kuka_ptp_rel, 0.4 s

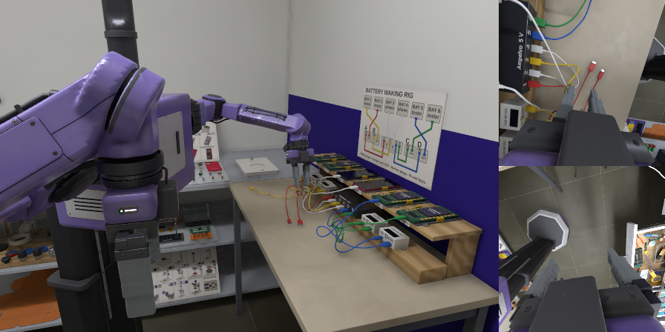R joints 135 106 75 142 -4 -159 86, 279 -360 315, 0 0 -100, 42 -91 0, 94. L joints 92 98 77 104 -55 -84 -35, 414 482 137, 13 -24 -96, -89 -46 0, 29. Torso joints 773. Base. Camera 479 -656 556, -22 93 -30, 97 22 -1

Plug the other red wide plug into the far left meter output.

R: PTP_REL {A1 -0.11, A2 0.09, A3 0.22, A4 0.11, A5 0.18, A6 -0.11, A7 0.12}
L: PTP_REL {A1 -1.11, A2 -4.57, A3 -2.92, A4 2.80, A5 -3.02, A6 2.82, A7 -4.70}
